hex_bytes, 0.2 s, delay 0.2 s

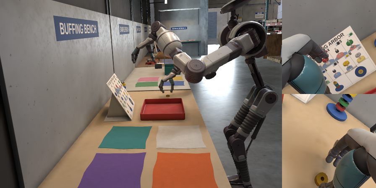R 207 530 2195, 0 100 0, -100 0 9, 52, tips 21 22 153, 30 94 155, 6 94 154. L 11 210 1861, 0 100 0, 100 0 -9, 119, tips 22 14 152, 30 -130 154, 6 -130 154. Base. Camera 586, -1 24 97, 100 5 0

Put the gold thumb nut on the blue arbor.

7FC7F980380080080091B800800800800800800800800800800800800800800800000800800800800800800800800800800800800
